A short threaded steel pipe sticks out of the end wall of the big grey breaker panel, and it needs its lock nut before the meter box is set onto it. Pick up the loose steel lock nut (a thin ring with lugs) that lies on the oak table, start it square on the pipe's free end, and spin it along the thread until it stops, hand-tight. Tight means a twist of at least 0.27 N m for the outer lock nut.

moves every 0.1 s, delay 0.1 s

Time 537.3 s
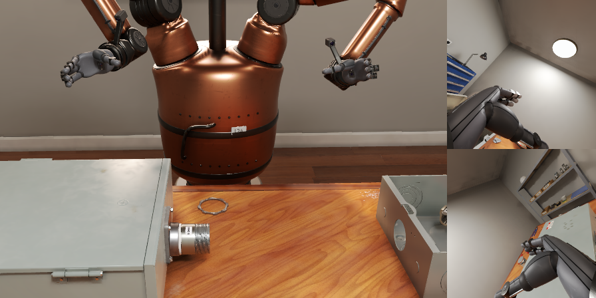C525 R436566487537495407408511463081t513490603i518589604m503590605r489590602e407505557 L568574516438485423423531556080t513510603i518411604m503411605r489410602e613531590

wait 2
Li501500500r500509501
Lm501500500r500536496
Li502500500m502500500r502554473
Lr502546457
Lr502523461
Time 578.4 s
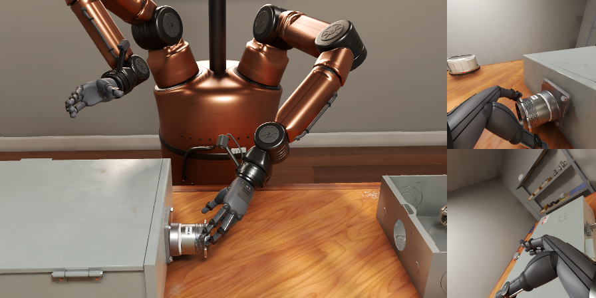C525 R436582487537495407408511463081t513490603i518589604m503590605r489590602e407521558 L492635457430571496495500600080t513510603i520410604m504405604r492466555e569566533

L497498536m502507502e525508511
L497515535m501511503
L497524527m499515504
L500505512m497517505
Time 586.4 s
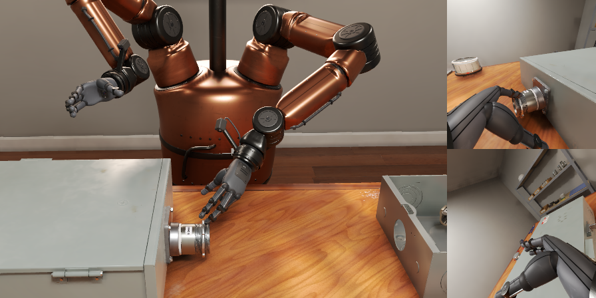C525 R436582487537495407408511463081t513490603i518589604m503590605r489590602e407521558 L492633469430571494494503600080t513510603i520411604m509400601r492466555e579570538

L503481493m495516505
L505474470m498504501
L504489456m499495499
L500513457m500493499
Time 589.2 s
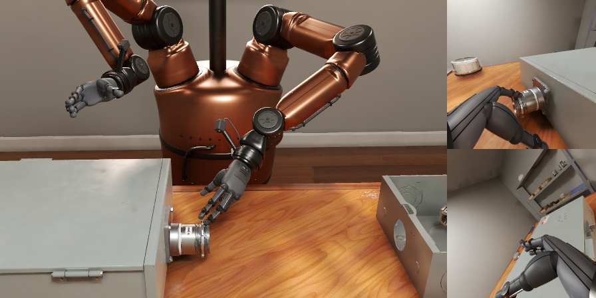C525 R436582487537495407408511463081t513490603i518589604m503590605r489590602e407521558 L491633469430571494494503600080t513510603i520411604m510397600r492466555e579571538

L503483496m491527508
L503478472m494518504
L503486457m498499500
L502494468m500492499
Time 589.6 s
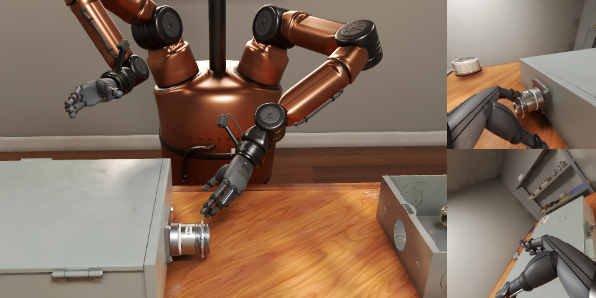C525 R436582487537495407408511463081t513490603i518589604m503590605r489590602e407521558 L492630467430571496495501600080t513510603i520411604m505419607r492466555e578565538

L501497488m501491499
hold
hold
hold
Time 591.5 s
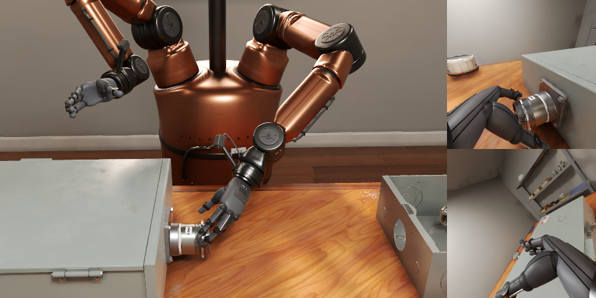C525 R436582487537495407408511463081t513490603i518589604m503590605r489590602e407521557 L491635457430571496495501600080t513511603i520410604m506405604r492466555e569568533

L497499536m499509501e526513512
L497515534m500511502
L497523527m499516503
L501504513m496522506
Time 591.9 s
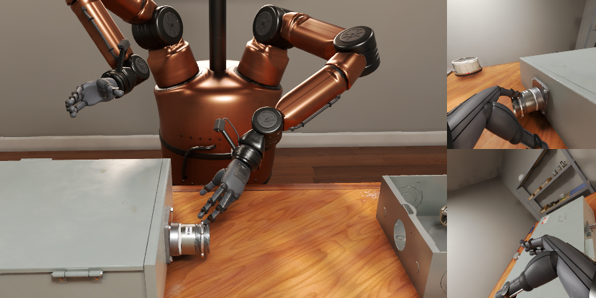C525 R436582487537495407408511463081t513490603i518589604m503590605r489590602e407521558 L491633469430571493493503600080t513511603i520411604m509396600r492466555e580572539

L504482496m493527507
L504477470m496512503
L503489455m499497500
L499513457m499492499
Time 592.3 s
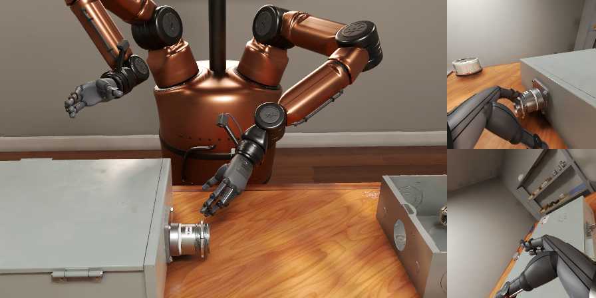C525 R436582487537495407408511463081t513490603i518589604m503590605r489590602e407521558 L492629467430571495494501600080t513510603i520411604m506419606r492466555e578566538

L497530468m500493499
L495525490
L493506509
L496489519
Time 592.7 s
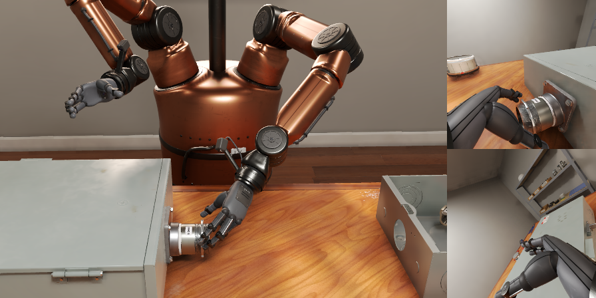C525 R436582486537495407408512463081t513490603i518589604m503590605r489590602e407522558 L491637453429571496495500600080t513511603i520411604m505411605r492466555e566569532

L498482523e521493509
L498488530e525502511
L497498536m502507502
L497515535m501511503
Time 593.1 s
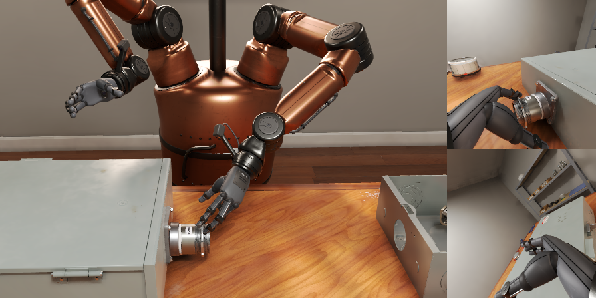C525 R436582487537495407408511463081t513490603i518589604m503590605r489590602e407521557 L490632462430571495494501600080t513511603i520411604m505403603r492466555e575568536

L497523527m499516504
L500505512m497518505
R499501498 L503482494m495516504
L505475470m498504501
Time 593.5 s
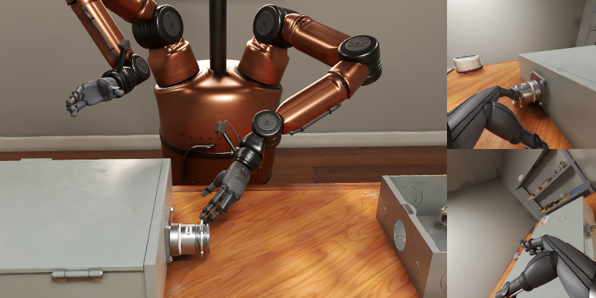C525 R436582487537495407408511463081t513490603i518589604m503590605r489590602e407522557 L491635472429571494494502600080t513510603i520411604m507412605r492466555e582575540

L504489456m499496499
R500500500 L500513456m500493499
L496530468m500494499
L494524490
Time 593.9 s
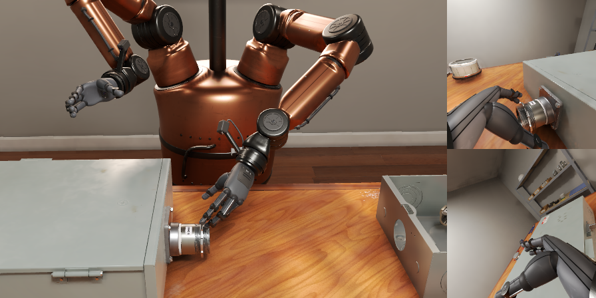C525 R436582487537495407408511463081t513490603i518589604m503590605r489590602e407522557 L492631456429571496495501600080t513510603i520411604m505413606r492466555e570564534

R501499501 L494506509
L496489519
L498482523e520495508
L498488531m501506501e525502511
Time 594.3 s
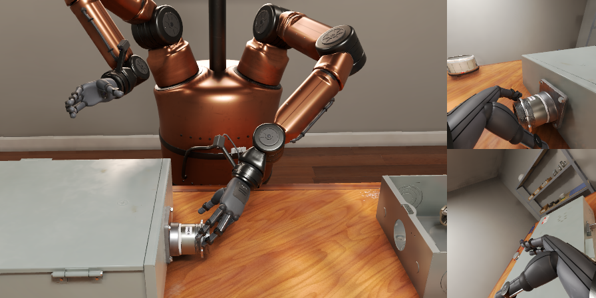C525 R436582487537495407408511463081t513490603i518589604m503590605r489590602e407522557 L490635457430571496494501600080t513511603i520410604m504405604r492466555e569569533

L497499537m501507502e526512512
L497514535m501512503e519524510
L497523527m499516504e514528509
L500505512m497519505
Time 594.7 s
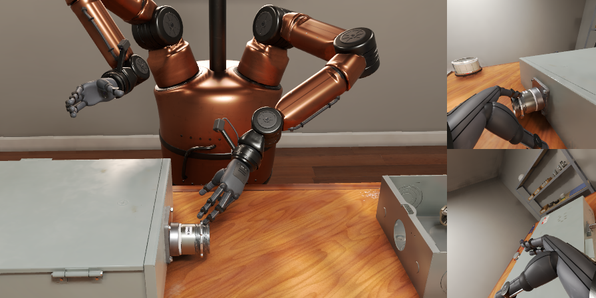C525 R436582487537495407408511463081t513490603i518589604m503590605r489590602e407521557 L491633469430571493493503600080t513511603i520411604m509399601r492466555e580573539

L503483495m493520505
L504475470m497508502
L504489456m499496500
L500513457m500493499
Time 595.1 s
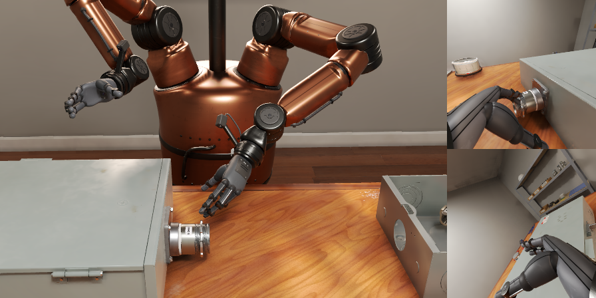C525 R436582487537495407408511463081t513490603i518589604m503590605r489590602e407522558 L492629466430571495494501600080t513510603i520411604m505418606r492466555e579567538

R500500500 L496531468m500493499
L494525490
L494506509
L496489519
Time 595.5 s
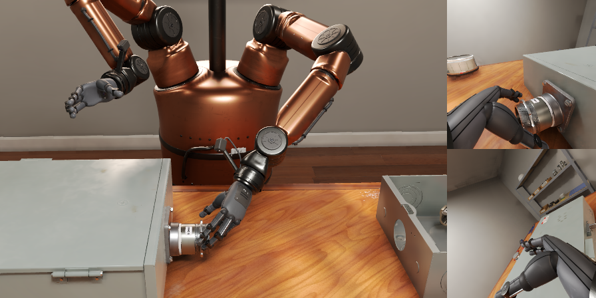C525 R436582486537495407408512463081t513490603i518589604m503590605r489590602e407522558 L491637453429571496495500600080t513511603i520411604m505411606r492466555e566569532

L498482523m501503500
L497487530m502505501e523501510
L497498536m502507501e526513512
R501499500 L496514535m501511502e520525511
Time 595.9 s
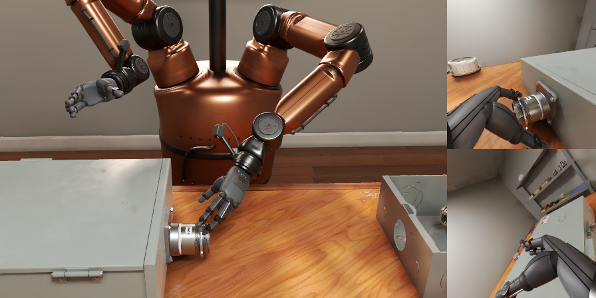C525 R436582487537495407408511463081t513490603i518589604m503590605r489590602e407521558 L490632462430571495494501600080t513511603i520411604m505402603r492466555e575569536

L496523528m499516504e512528508
R499501499 L500505513m497522506e505502503
Re500501501 L504483496m494526507e498470497
L504478472m495522504e480457488
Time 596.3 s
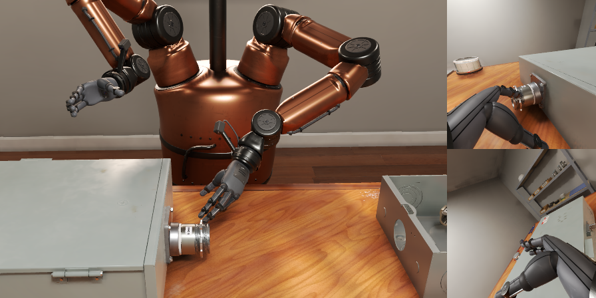C525 R436582487537495407408511463081t513490603i518589604m503590605r489590602e407522557 L491634472430571493493503600080t513510603i520411604m510402602r492466555e582577540

L503489455502501500500m498501501e465466483
L500512456m499492499
R500500500 L497530468m500490499
L494524490m500493499
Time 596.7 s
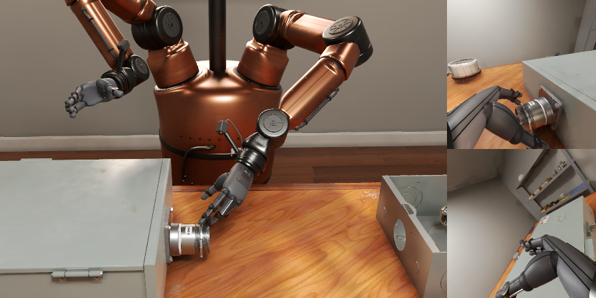C525 R436582487537495407408511463081t513490603i518589604m503590605r489590602e407522558 L492631456429571496495500600080t513510603i520411604m505417606r492466555e570565534

L493506509
L497490519
L499483523
L499488530m500506501
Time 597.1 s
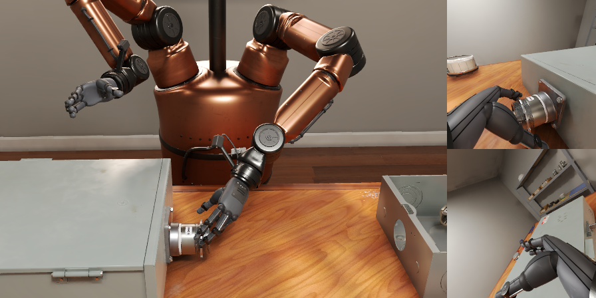C525 R436582487537495407408511463081t513490603i518589604m503590605r489590602e407521558 L490635457430571496495500600080t513511603i520410604m506405604r492466555e570570533

L498499536m499509502
L498515535m498513503e520528511
L499524527m496517504
L503507511m491520505
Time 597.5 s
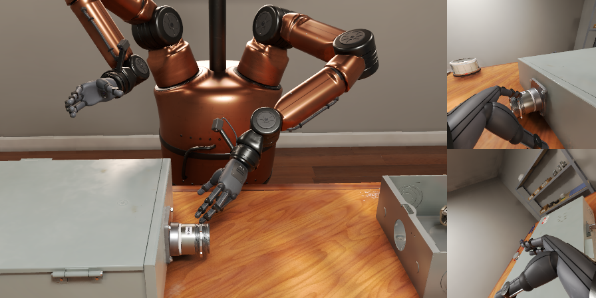C525 R436582487537495407408511463081t513490603i518589604m503590605r489590602e407521558 L489632469430571494494503600080t513510603i520411604m513399601r492466555e580574539

R500501498 L508480491m492513503
L507473471m497501501
L504486458m500494499
L501495468m501492499
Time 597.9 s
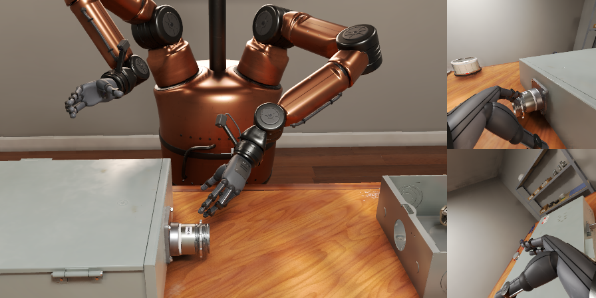C525 R436582487537495407408511463081t513490603i518589604m503590605r489590602e407522557 L492629467430571496495501600080t513510603i520411604m504419606r492466555e579568538

L500497488
hold
L501500501
hold
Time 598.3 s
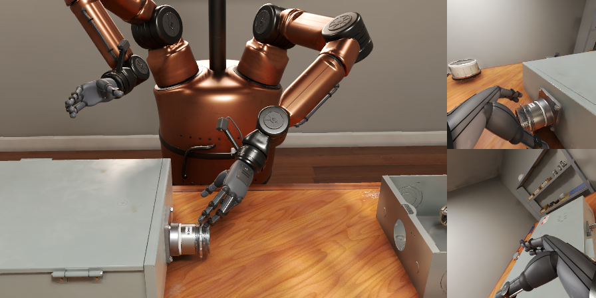C525 R436582487537495407408511463081t513490603i518589604m503590605r489590602e407522557 L492628458429571496495500600080t513511603i520411604m505411606r492466555e572562535

hold
hold
hold
L498518489
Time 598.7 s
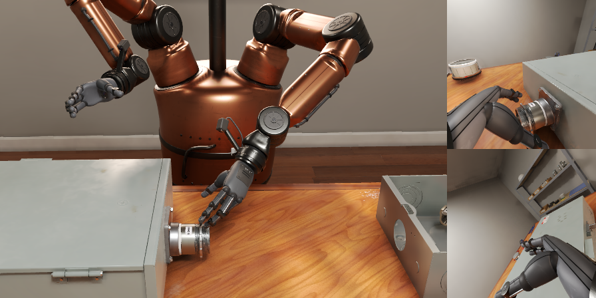C525 R436582487537495407408511463081t513490603i518589604m503590605r489590602e407521557 L492628458430571496495500600080t513511603i520411604m505411606r492466555e572563535

L496533480
L494525491
L494505508
L496488518e518504507
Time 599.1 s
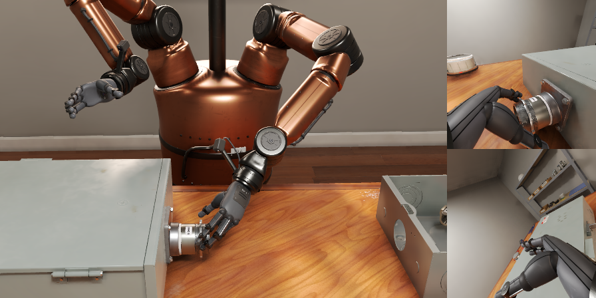C525 R436583486537495407408512463081t513490603i518589604m503590605r489590602e407522557 L490637454430571497495500600080t513511603i520411604m505410605r492466555e567569532

L498481523e522499509
L498487531m502505501e525502511
L497498536m502507501
L497514534m501511502
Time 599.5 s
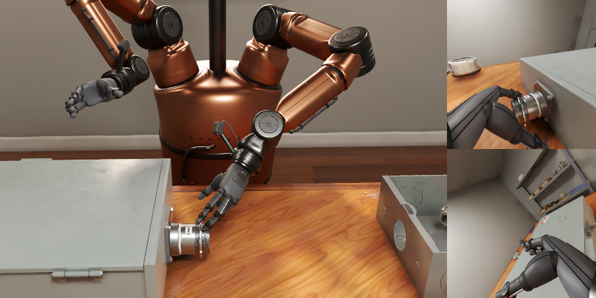C525 R436582487537495407408511463081t513490603i518589604m503590605r489590602e407521557 L490632464430571495494501600080t513511603i520411604m506401603r492466555e576570536

L497523527m499515503
L500505511m497516504
L503478492m497511503
L506473471m499502501
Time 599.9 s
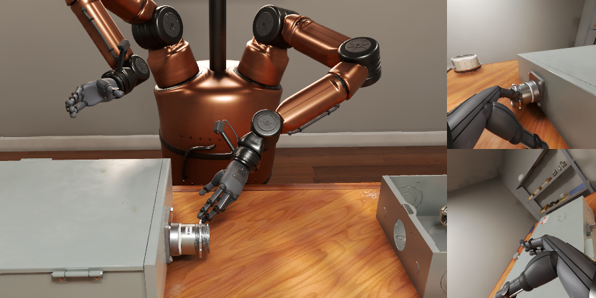C525 R436582487537495407408511463081t513490603i518589604m503590605r489590602e407522558 L490633471429571495494501600080t513510603i520411604m506415605r492466555e582577540

L504489456m499496500
L500513456m500494499
R499500499 L496530468m500495499
L494524490
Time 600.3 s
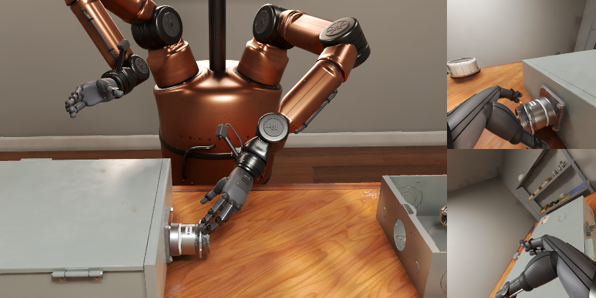C525 R436582487537495407408512463081t513490603i518589604m503590605r489590602e407522557 L491633455429571496495500600080t513511603i520411604m505412606r492466555e570565534

R500499501 L494506508e507515502
L497490518
L498483523
L498487531m500505501
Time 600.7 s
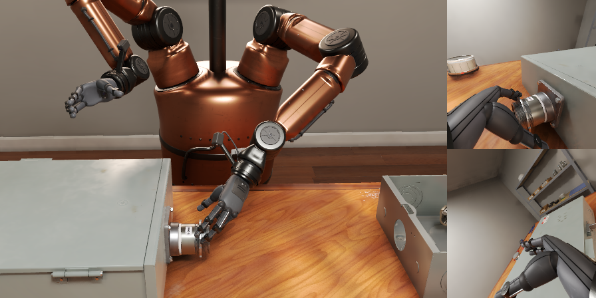C525 R436582487537495407408511463081t513490603i518589604m503590605r489590602e407522558 L490634458430571496494500600080t513511603i521410604m505406604r492466555e570571534

L497498537m501507502
L497515535m501511503
R500500500 L497523527m499515504
L500505511m497517504e506503504
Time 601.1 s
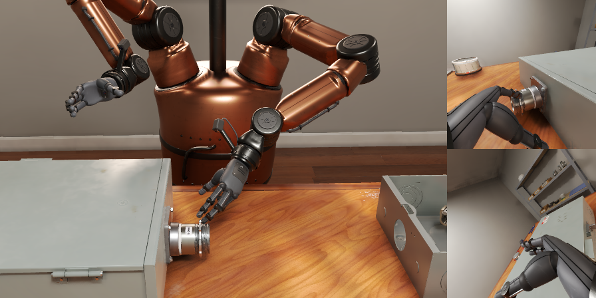C525 R436582487537495407408511463081t513490603i518589604m503590605r489590602e407521558 L490634471430571493493503600080t513511603i520411604m510402602r492466555e580575539

R499501498 L503480493m496513503
L506474470m498503501
L503489456m499496500
L499513456m500493499
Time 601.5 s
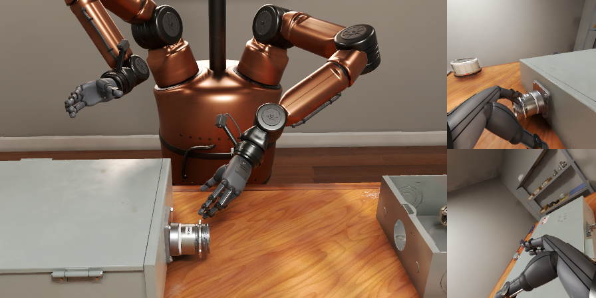C525 R436582487537495407408511463081t513490603i518589604m503590605r489590602e407522557 L491629464429571496495501600080t513510603i520411604m505417606r492466555e579570538

R499500500 L496530468
L495525491
R500499501 L494506509
L496489518
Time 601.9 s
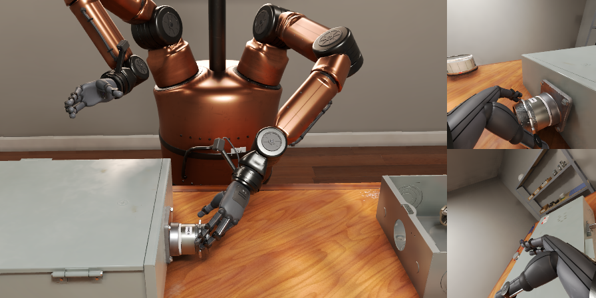C525 R436582487537495407408511463081t513490603i518589604m503590605r489590602e407521557 L490637454429571497495500600080t513511603i520411604m505410605r492466555e567570532

L498482523
L498488531m501506501e527506513
L497498536m501507501e527517514
L497514534m500511503
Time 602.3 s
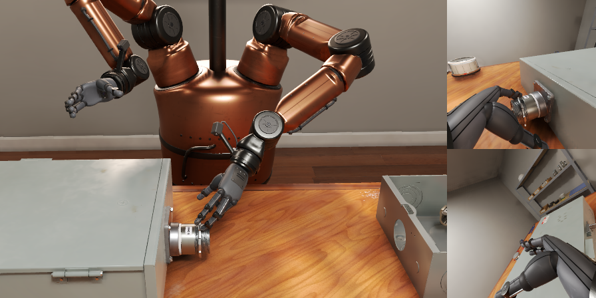C525 R436582487537495407408511463081t513490603i518589604m503590605r489590602e407521557 L490632464430571495494501600080t513511603i520411604m506401603r492466555e575571536

R500500500 L497523527m499515504
R500500499 L500505512m497516504
L503480493m497512503
L506475471m498502501
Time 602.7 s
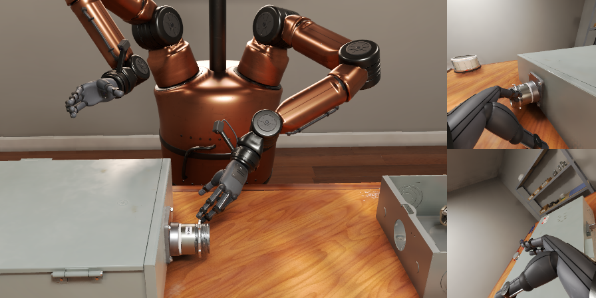C525 R436582487537495407408511463081t513490603i518589604m503590605r489590602e407522558 L490633471429571495494501600080t513511603i520411604m506415606r492466555e582579541

R500499501 L504489456m499496500
L500513456m500494499
L496530468m500495499
L494525490
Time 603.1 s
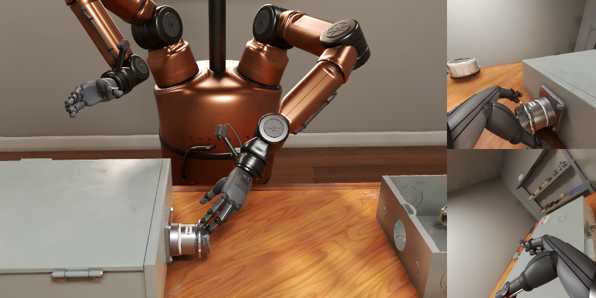C525 R436582487537495407408511463081t513490603i518589604m503590605r489590602e407521558 L491633455429571496495500600080t513511603i520411604m505412606r492466555e571566534

L493506509e507517503
L496489519
L499482523
R500500501 L498488531m501506501
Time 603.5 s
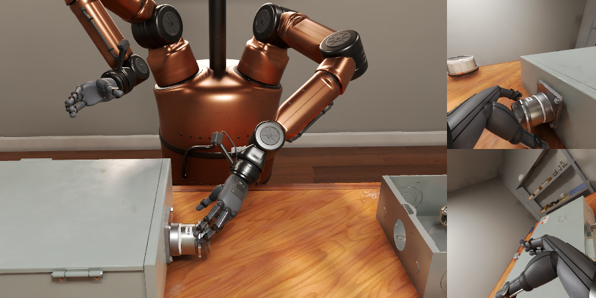C525 R436582486537495407408511463081t513490603i518589604m503590605r489590602e407521557 L489634458430571496494500600080t513511603i520410604m504405604r492466555e570572534

L497498536m502508501
L497515534m501512502
R500500500 L497523527m499516504
L500505512m497516505e505503503
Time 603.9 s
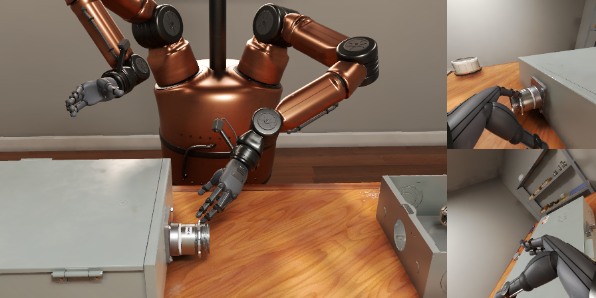C525 R436582487537495407408511463081t513490603i518589604m503590605r489590602e407521557 L490634470430571493493503600080t513511603i520411604m510403602r492466555e580577539

L504479493m497511503e500470497
L506474471m499502501e485459489
L504489456m499495499e467466482
R500500500 L499513456e463491482
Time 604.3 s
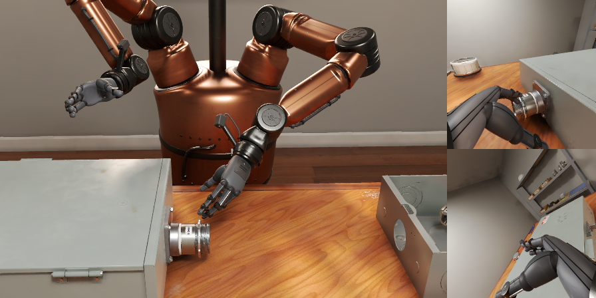C525 R436582487537495407408511463081t513490603i518589604m503590605r489590602e407521558 L491629464429571496495501600080t513511603i520411604m506417606r492466555e580571539

L496530468m500495499e468512486
L494524490e486518495
L494507509
L497490518
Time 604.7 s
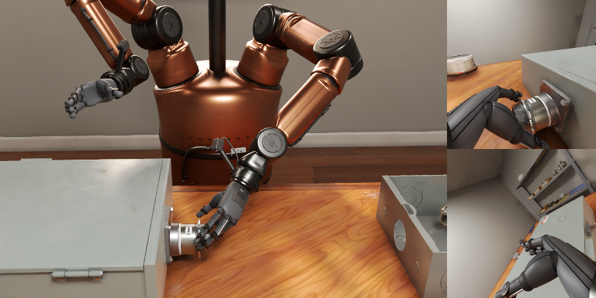C525 R436582487537495407408511463081t513490603i518589604m503590605r489590602e407522557 L489637454430571496495500600080t513511603i520411604m505411605r492466555e567572532

L498482523
L498487531m500505501
L497498537m501507501
R501500500 L497515535m500511502
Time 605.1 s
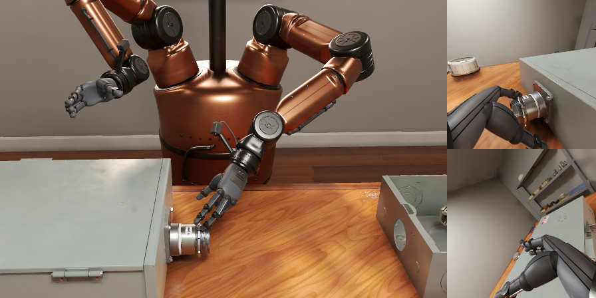C525 R436582487537495407408511463081t513490603i518589604m503590605r489590602e407521558 L489632464430571495494501600080t513511603i520411604m506401603r492466555e576573536

L497524527m499515504
R500500499 L500505511m497516505e506503504
L503479493m497512504
L505474471m499502501
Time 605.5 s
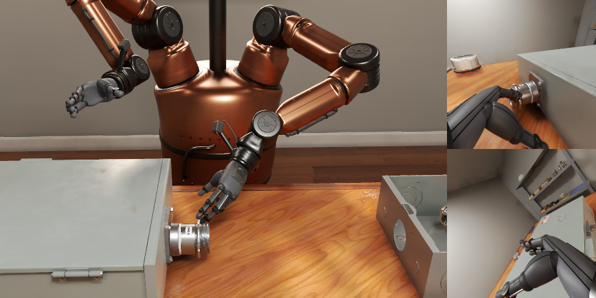C525 R436582486537495407408511463081t513490603i518589604m503590605r489590602e407522557 L489633471429571495494501600080t513511603i520411604m506415606r492466555e582581541

R500499501 L505487458m499496499
L502494468m500493499
Lm500495499
hold
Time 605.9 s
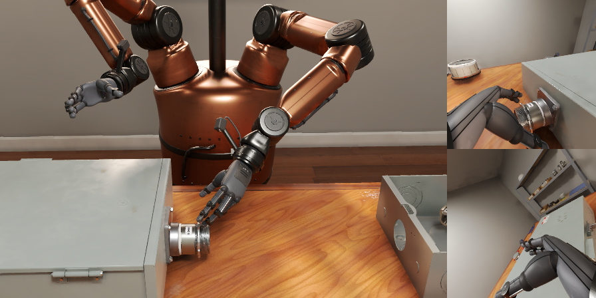C525 R436582486537495407408512463081t513490603i518589604m503590605r489590602e407521557 L491628458429571496495500600080t513511603i520411604m505412606r492466555e574566535

hold
L500500500
hold
L500503498
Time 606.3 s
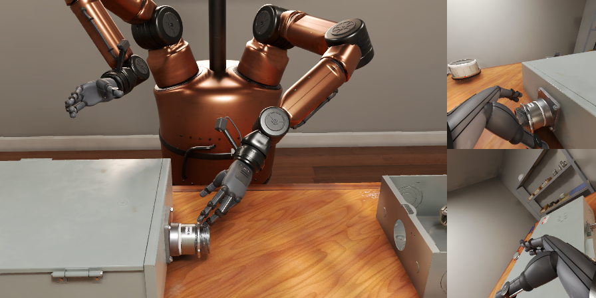C525 R436582487537495407408511463081t513490603i518589604m503590605r489590602e407521557 L491628458430571496495500600080t513511603i520411604m505411605r492466555e573566535

L498519488
L496532480
L493524491
L493505508
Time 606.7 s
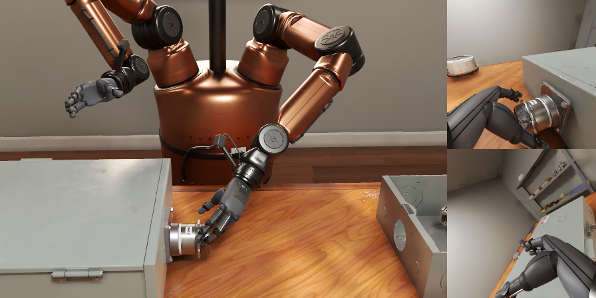C525 R436582486537495407408511463081t513490603i518589604m503590605r489590602e407521558 L490637453430571497495500600080t513511603i520411604m505411605r492466555e568570533

L497488518e518506507
L499481523e522501509
L498487531m501506501e525506512
L497498536m501507501e524515513
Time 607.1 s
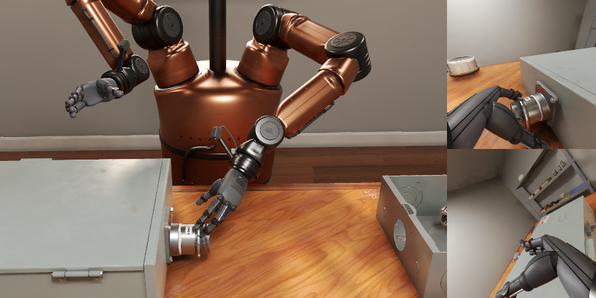C525 R436582486537495407408511463081t513490603i518589604m503590605r489590602e407521558 L489632461430571496494501600080t513511603i520410604m505404604r492466555e573573535

R500500501 L497514534m500511502e518526512
L497524527m498515503e511529510
L500505511m496517504e505500503
L504479492m496513503e498467495
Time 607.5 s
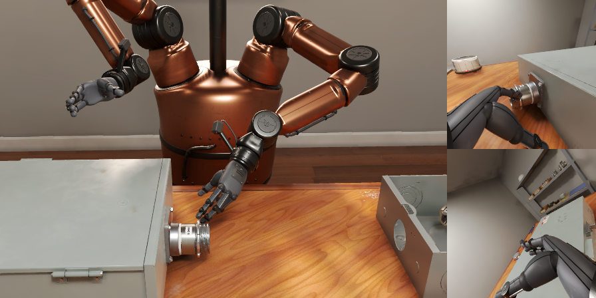C525 R436582487537495407408511463081t513490603i518589604m503590605r489590602e407521558 L489636473430571494493502600080t513511603i520411604m506410604r492466555e582583541

L506473471m499503501e486455487
L504490456501501500500m500495500e468463482
L499514456e461487481
L496529467m500494499e466509485
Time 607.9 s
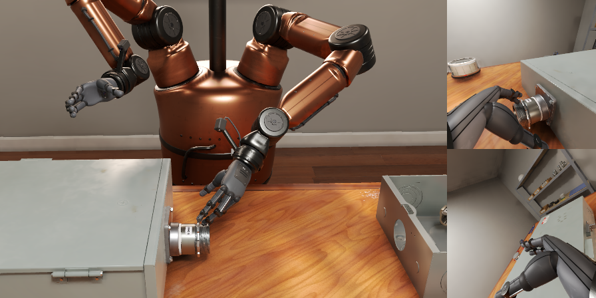C525 R436582487537495407408511463081t513490603i518589604m503590605r489590602e407522558 L491630458429571496495500600080t513511603i520411604m505414606r492466555e576569536

L494524490e486519495
L494506509e507518503
L497489518e519506508
L498482523m501503501
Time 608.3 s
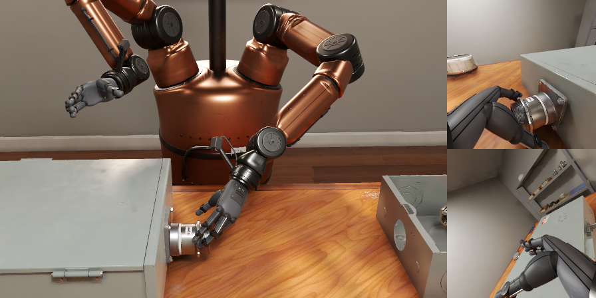C525 R436582487537495407408511463081t513490603i518589604m503590605r489590602e407521557 L489636456430571496495500600080t513511603i520411604m504406604r492466555e569574533

L497487531
L497498536m502506502
L497515534m501511503
L497523527m499516504
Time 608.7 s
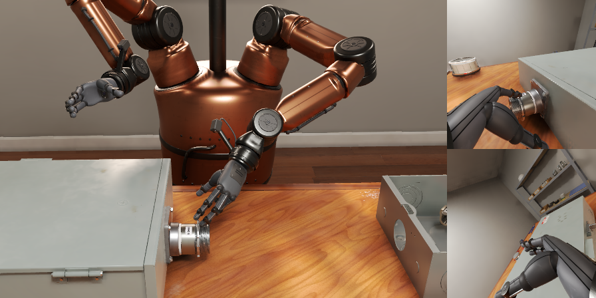C525 R436582487537495407408511463081t513490603i518589604m503590605r489590602e407521558 L489632467430571494494502600080t513511603i520411604m508399602r492466555e579577538

L500505513m497519505e506503504
L503483495m493524506
L503477470m496511502
L503489456m498497500
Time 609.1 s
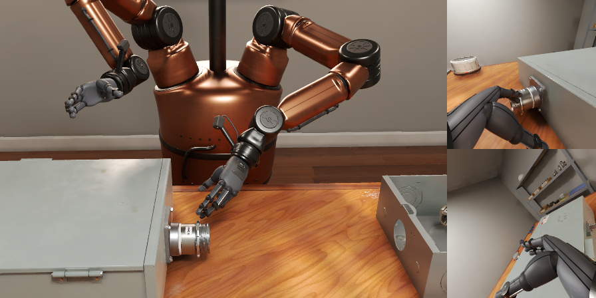C525 R436582487537495407408511463081t513490603i518589604m503590605r489590602e407522558 L490630469429571496495501600080t513511603i520411604m507418606r492466555e582579541

L500513457m499492499
R500500500 L497530468
L494525490m500496499
L493506509e507520503
